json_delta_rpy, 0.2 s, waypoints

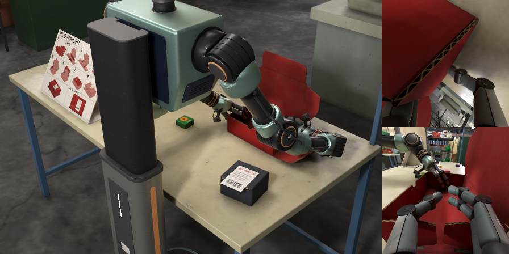R 501 -83 87, 0 100 -8, 99 1 11, 9, tips 0 -14 145, 12 13 146, -12 12 146. L 500 107 27, 64 -42 -64, -7 81 -59, 8, tips 0 12 142, 12 -9 142, -12 -16 147. Base. Camera -774 -1049 1048, 56 64 -52, 75 -66 -3

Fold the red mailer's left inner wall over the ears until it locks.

{"right": {"position": {"x": 2.7, "y": 0.3, "z": -3.9}, "rotation": {"roll": 0.2, "pitch": 0.7, "yaw": -0.2}, "thumb": {"thumb_x": 0.0, "thumb_y": 1.1, "thumb_z": 0.8}, "index": {"index_x": 0.0, "index_y": -0.3, "index_z": -0.3}, "middle": {"middle_x": 0.0, "middle_y": -0.6, "middle_z": -0.4}}, "left": {"position": {"x": -3.6, "y": 1.6, "z": -17.8}, "rotation": {"roll": 0.1, "pitch": -1.9, "yaw": -3.1}, "grip": 0.00, "thumb": {"thumb_x": 0.0, "thumb_y": -21.7, "thumb_z": -9.8}, "index": {"index_x": 0.0, "index_y": 14.6, "index_z": -4.8}, "middle": {"middle_x": 0.0, "middle_y": 20.7, "middle_z": -9.3}}, "base": {"forward": 0.4, "left": -0.7, "turn_left": 0.0}}
